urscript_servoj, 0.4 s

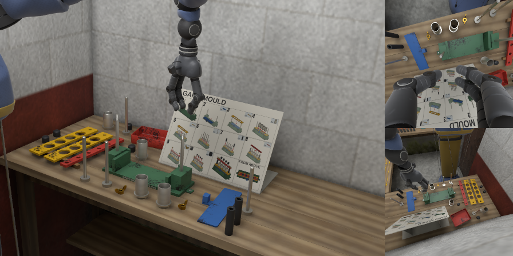R joints 115 50 -130 114 -65 6 69, 684 -354 295, 0 1 -100, 17 99 1, 30, tips 0 -27 177, 15 25 178, -15 25 178. Torso joints 885. Base. Camera -565 -1238 860, 76 52 -39, 58 -81 6
servoj([2.0041, 0.8813, -2.2651, 1.9919, -1.1397, 0.1028, 1.2075])
rq_move(205)
set_thumb([0.000, -0.027, 0.177])
set_index([0.015, 0.025, 0.178])
set_middle([-0.015, 0.025, 0.178])
set_torso([0.885])
set_base([0.000, 0.000, 0.0000])

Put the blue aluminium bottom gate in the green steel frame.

servoj([1.9070, 1.0318, -2.2689, 1.9548, -1.1315, 0.0077, 1.0727])
set_thumb([0.000, -0.028, 0.176])
set_base([0.000, 0.000, -0.0001])
